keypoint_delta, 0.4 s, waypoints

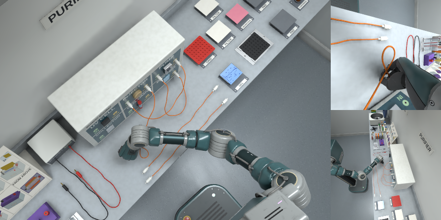R -153 1448 251, -31 82 48, -17 45 -88, 0, tips 23 41 124, 24 58 127, 2 50 123, -10 40 66, -22 39 59. Base. Camera 1483, 1 96 28, 100 -1 0

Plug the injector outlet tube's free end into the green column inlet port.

R500501500501501500501501500t494506498i500500500m503491494r500500500l500500500 B500500500
